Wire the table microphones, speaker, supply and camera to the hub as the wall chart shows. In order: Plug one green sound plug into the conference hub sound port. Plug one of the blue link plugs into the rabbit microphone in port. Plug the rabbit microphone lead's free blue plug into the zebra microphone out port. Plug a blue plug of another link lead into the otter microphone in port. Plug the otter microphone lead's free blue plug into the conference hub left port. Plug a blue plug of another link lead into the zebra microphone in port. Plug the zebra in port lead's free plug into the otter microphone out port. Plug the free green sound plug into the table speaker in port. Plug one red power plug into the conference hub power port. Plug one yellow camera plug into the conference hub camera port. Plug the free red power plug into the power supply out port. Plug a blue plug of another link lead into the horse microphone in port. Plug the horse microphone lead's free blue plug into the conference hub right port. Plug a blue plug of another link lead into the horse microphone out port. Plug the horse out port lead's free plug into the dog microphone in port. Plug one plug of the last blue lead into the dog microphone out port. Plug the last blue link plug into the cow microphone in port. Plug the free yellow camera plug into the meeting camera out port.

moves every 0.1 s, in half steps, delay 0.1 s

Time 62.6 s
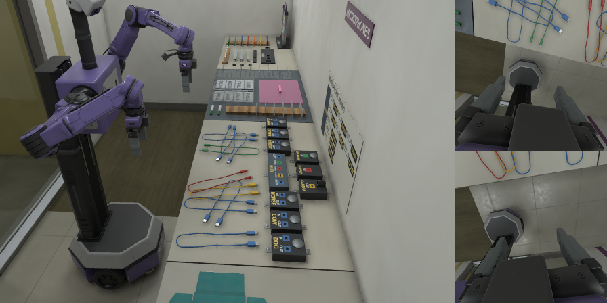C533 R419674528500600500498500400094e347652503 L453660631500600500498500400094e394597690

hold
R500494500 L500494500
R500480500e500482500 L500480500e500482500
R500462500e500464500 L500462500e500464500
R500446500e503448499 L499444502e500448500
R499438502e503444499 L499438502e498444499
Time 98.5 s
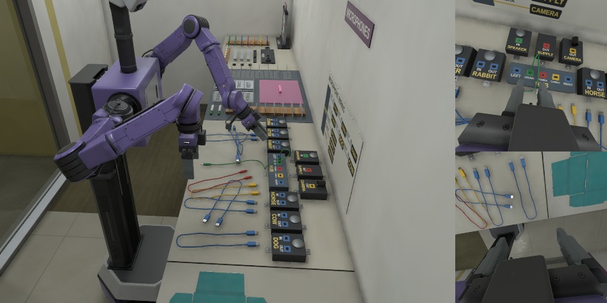C533 R470660476500600500494500400094e397638454 L538697586564577497493501400028e465596634

hold
L496504502496498502500
L487512506488492511500
L473522509472484525500
L457530508456476538500e514502559
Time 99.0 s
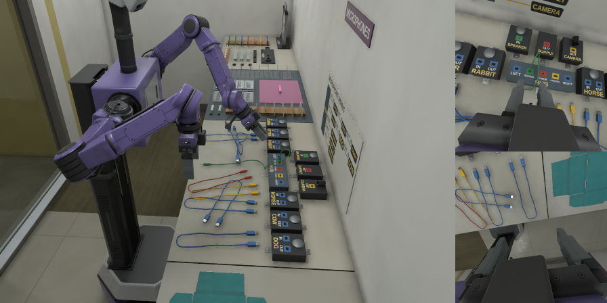C533 R470660476500600500494500400094e397638454 L536699587560580494497495400028e466596636

L443530503437466549500e513504578
L436518492418454556500e512508594
L441498480400444561500e511516615
L459470475384430560500e507526631
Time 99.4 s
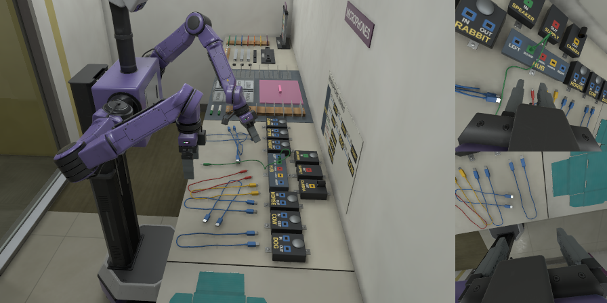C533 R470660476500600500494500400094e397638454 L526703586539587470527458413028e468597650

L489440483373416555500
L528416509370402549500e491548652
L563408551372388543500e480558654
L585418604381374539500e470568652
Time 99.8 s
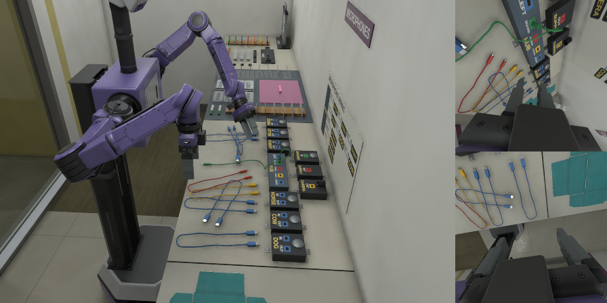C533 R470660476500600500494500400094e397638454 L528691586542562434572433484028e467603674

L592448656394364538500e459574643
L578488695412360540500e451578630
L548530715430364545500e443576613
L511562713444374549500e440570595
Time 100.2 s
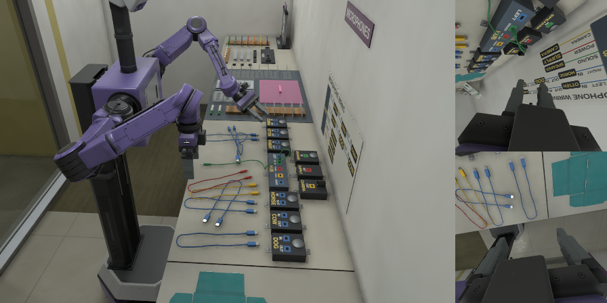C533 R470660476500600500494500400094e397638454 L541686613577542453562465570028e459615696

L477580693457390551500e441564579
L452586660468408549500e448556561
L444578621479428543500e459544545
L449562581485448533500e471532529
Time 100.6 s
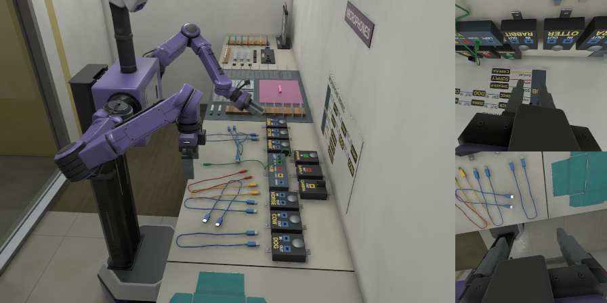C533 R470659476500600500494500400094e397638454 L536699642581558488518495598028e450625708

L467538547493468522500e486518515
L481520521497484512500
hold
hold
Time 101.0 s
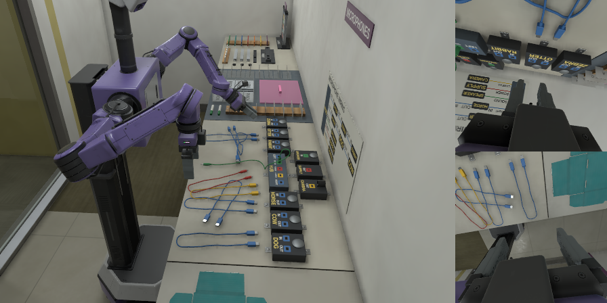C533 R470660476500600500494500400094e397638454 L531704648576565496505500600028e448627710

L499500502500500500500
hold
L500500500500500500521
L500506500
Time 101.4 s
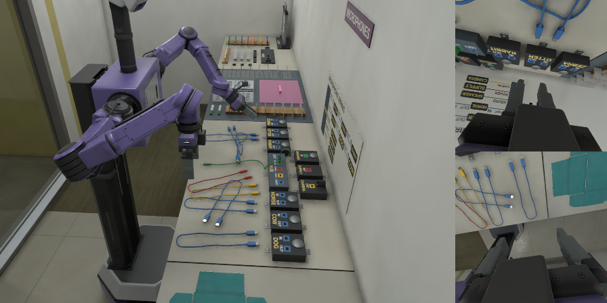C533 R470660476500600500494500400094e397638454 L531704648576565496505500600046e448627710

L500518500
L500540500
L500564500
L500582500
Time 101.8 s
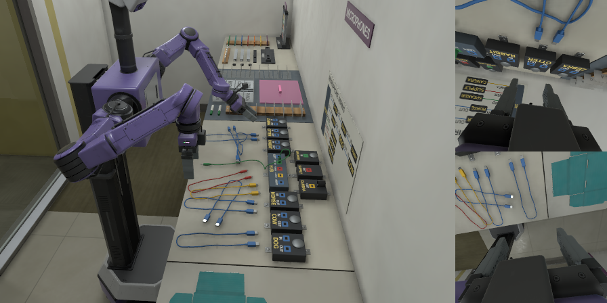C533 R470660476500600500494500400094e397638454 L531709648575565497504500600049e450629709

L500586500
L500574500
L498554499
L498532499
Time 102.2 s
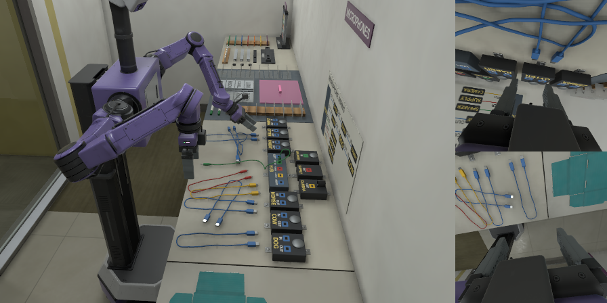C533 R470660476500600500494500400094e397638454 L531722648575566497504500600049e456634706

hold
hold
hold
L502524501499498497485
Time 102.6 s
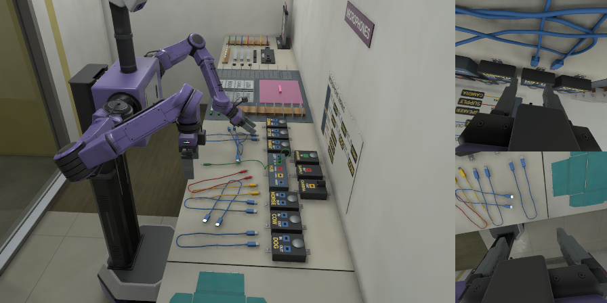C533 R470660476500600500494500400094e397638454 L531724648576565497505500600049e457635705

L501546503499494497500
L499562502499494497500
L500558500
L500546500
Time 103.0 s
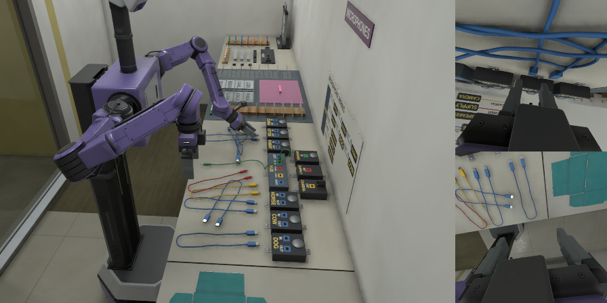C533 R470660476500600500494500400094e397638454 L531732648576564499502500600034e460639703

L500532500
hold
hold
hold
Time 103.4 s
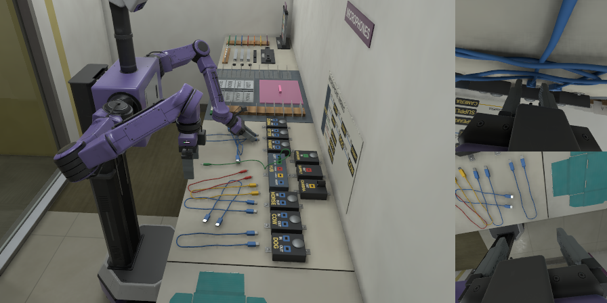C533 R470660476500600500494500400094e397638454 L531736648577564499502500600034e462642702

hold
L498500499500500500466
hold
hold
L500500500
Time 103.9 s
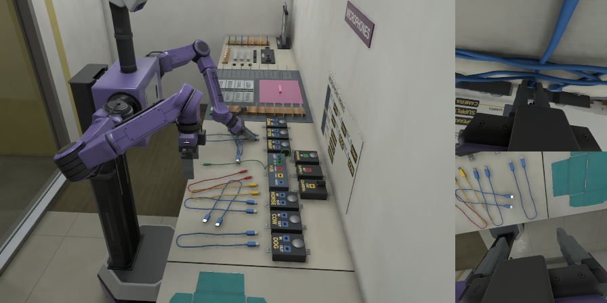C533 R470660476500600500494500400094e397638454 L531736648577564499502500600015e462642702

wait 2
L500488500
L500472500
L500442500503502499500
L503418499506506499500
L504406498514514500500
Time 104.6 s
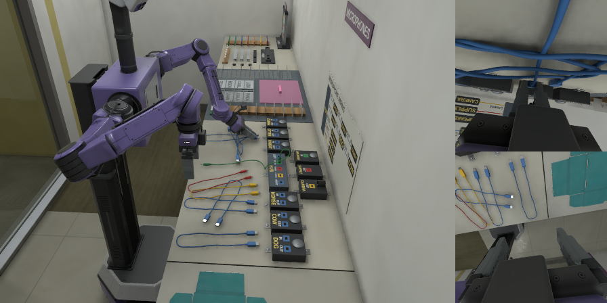C533 R470660476500600500494500400094e397638454 L531730648577564499502499600015e459637704

L505412492528524501500
L508436488544536502500
L513462484555546503500
L515482484563554503500e531434449
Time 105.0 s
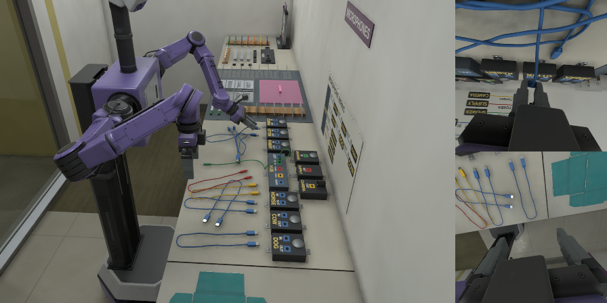C533 R470659476500600500494500400094e397638454 L532717646576565498517483597015e458628703

L515490484564558504500
L515494484565560502500
L515496484567560503500
L514498483565560502500
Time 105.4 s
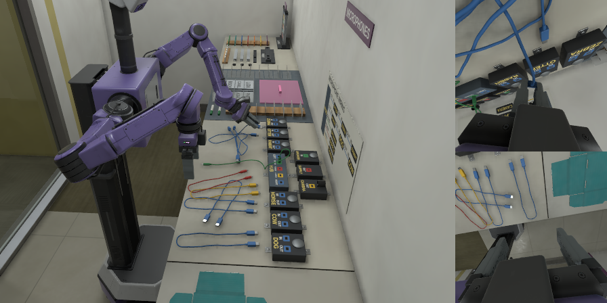C533 R470660476500600500494500400094e397638454 L535716644574567497547451574015e463617693

L515496484564560504500
L514496483564562504500
L514496483564562504500
L514496483565562502500
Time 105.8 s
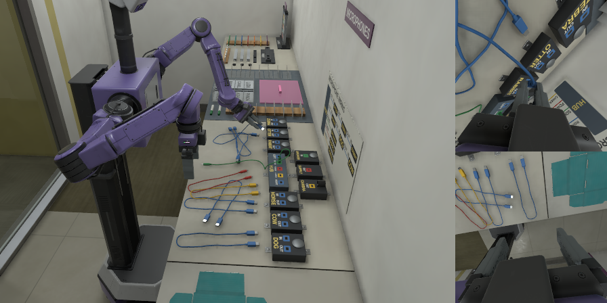C533 R470660476500600500494500400094e397638454 L537715641572569497567432530015e467608679

L514498483563564503500
L515496484563564503500
L515496484561564502500
L514496483561564502500
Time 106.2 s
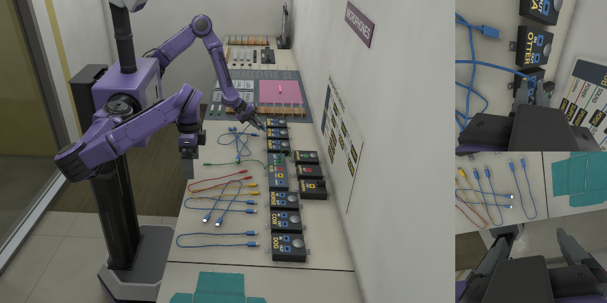C533 R470660476500600500494500400094e397638454 L540715638570571497569431479015e469602664

L514496483561564502500
L515498481561566502500
L514498483561566502500
L515496484561566502500
